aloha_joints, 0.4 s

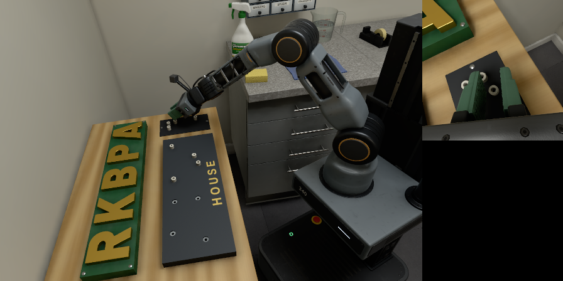R joints 59 34 98 -80 -17 -114, 423 -506 901, 63 -49 -60, -62 -79 0, 22. Torso joints 406. Base. Camera 654 380 1523, -29 -70 -65, -89 45 -9
[1.036, 0.590, 1.708, -1.395, -0.300, -1.985, 0.23, 0.406, 0.000, 0.000, 0.000]

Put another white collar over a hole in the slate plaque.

[1.026, 0.606, 1.705, -1.343, -0.296, -2.033, 0.23, 0.406, 0.000, 0.000, 0.000]
